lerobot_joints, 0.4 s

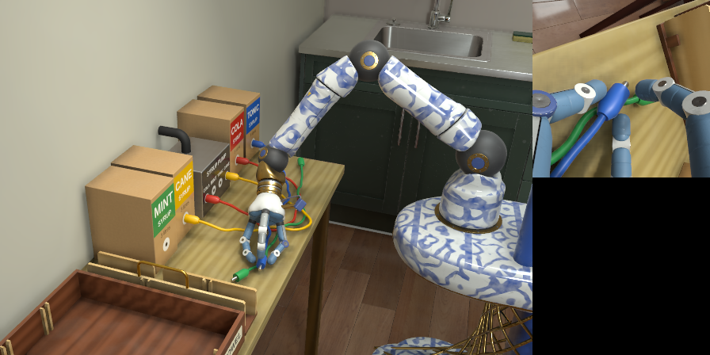R joints 8 51 22 98 -127 -50 106, 509 271 29, -13 81 -58, 80 42 42, 31, tips 0 -24 147, 20 11 147, -21 12 146. Torso joints 469. Camera 213 1365 838, 23 -85 -47, -96 -27 2
{"j1.pos": 8.5, "j2.pos": 51.2, "j3.pos": 22.4, "j4.pos": 98.1, "j5.pos": -127.3, "j6.pos": -49.9, "j7.pos": 105.5, "grip.pos": 22, "thumb_x.pos": 0.0, "thumb_y.pos": -23.7, "thumb_z.pos": 146.7, "index_x.pos": 20.3, "index_y.pos": 11.4, "index_z.pos": 146.5, "middle_x.pos": -20.6, "middle_y.pos": 11.9, "middle_z.pos": 146.4, "t1.pos": 469.1}

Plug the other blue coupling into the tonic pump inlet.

{"j1.pos": 9.4, "j2.pos": 52.0, "j3.pos": 23.5, "j4.pos": 98.0, "j5.pos": -128.2, "j6.pos": -49.1, "j7.pos": 105.8, "grip.pos": 22, "thumb_x.pos": 0.0, "thumb_y.pos": -22.2, "thumb_z.pos": 146.7, "index_x.pos": 19.4, "index_y.pos": 11.0, "index_z.pos": 146.6, "middle_x.pos": -20.3, "middle_y.pos": 11.8, "middle_z.pos": 146.5, "t1.pos": 469.7}
